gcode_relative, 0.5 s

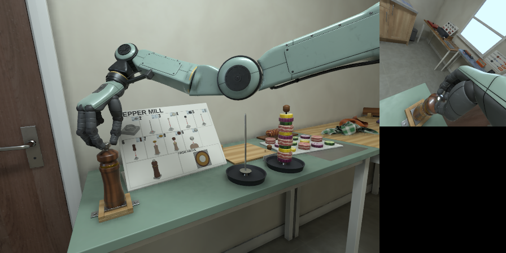R 812 134 206, 0 1 -100, 23 97 1, 18, tips 22 37 148, 31 75 150, 7 74 150, -14 52 68. Base. Camera 404 488 325, 40 -90 -19, -92 -39 -6

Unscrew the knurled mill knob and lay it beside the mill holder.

G91 G1 X0.0 Y0.0 Z0.0 A0.0 B0.0 C0.0 S34.5
M100 (thumb) -2.3 -8.2 0.7
M100 (index) 0.0 7.4 0.0
M100 (middle) 1.2 8.7 0.2
M100 (ring) 0.1 -2.0 8.8
